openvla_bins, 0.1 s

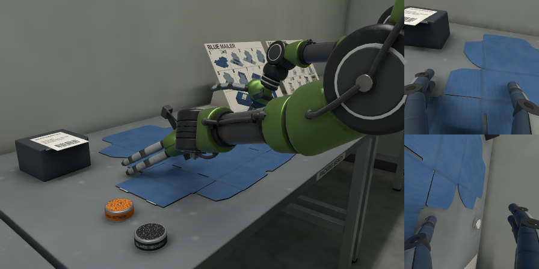R 73 -82 1054, -88 40 26, -45 -87 -20, 126, tips 0 -74 146, 12 74 147, -12 74 147. L -118 52 806, -67 34 66, 61 -26 75, 126, tips 0 75 145, 12 -74 147, -12 -74 147. Base. Camera 317, 1 -95 -30

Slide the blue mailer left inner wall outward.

128 128 128 128 128 128 255 128 128 128 128 128 128 128 128 128 128 128 128 128 128 128 255 128 128 128 128 128 128 128 128 128 128 128 128
